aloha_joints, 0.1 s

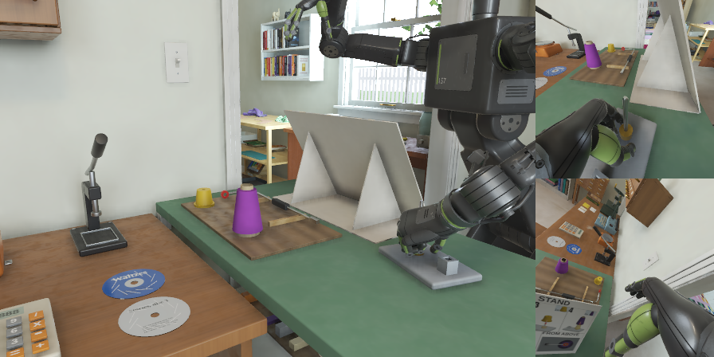R joints 98 30 -52 101 67 -115 58, 483 -126 469, 0 0 -100, 100 0 0, 96, tips 15 -12 123, 21 106 124, 4 106 125, -13 107 122, -28 104 102. L joints 51 68 -81 68 142 -61 -57, 401 375 32, -38 -41 -83, -77 64 3, 19, tips 15 -25 124, 14 -74 126, 6 -44 74, -10 -40 66, -22 -39 59. Torso joints 467. Base. Camera 855 1046 361, -20 -95 -24, -98 21 -1
[0.889, 1.191, -1.414, 1.186, 2.472, -1.064, -0.993, 0.20, 0.015, -0.025, 0.124, 0.014, -0.074, 0.126, 0.006, -0.044, 0.074, -0.010, -0.040, 0.066, -0.022, -0.039, 0.059, 1.707, 0.515, -0.905, 1.763, 1.175, -2.009, 1.008, 1.00, 0.015, -0.012, 0.123, 0.021, 0.106, 0.124, 0.004, 0.106, 0.125, -0.013, 0.107, 0.122, -0.028, 0.104, 0.102, 0.467, 0.000, 0.000, 0.000]

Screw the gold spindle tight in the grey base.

[0.875, 1.209, -1.412, 1.240, 2.463, -1.034, -0.977, 0.17, 0.015, -0.025, 0.124, 0.015, -0.069, 0.125, 0.006, -0.044, 0.074, -0.010, -0.041, 0.065, -0.021, -0.039, 0.059, 1.708, 0.515, -0.905, 1.763, 1.175, -2.010, 1.009, 1.00, 0.015, -0.012, 0.123, 0.021, 0.106, 0.124, 0.004, 0.106, 0.125, -0.013, 0.107, 0.122, -0.028, 0.104, 0.102, 0.467, 0.000, 0.000, 0.001]
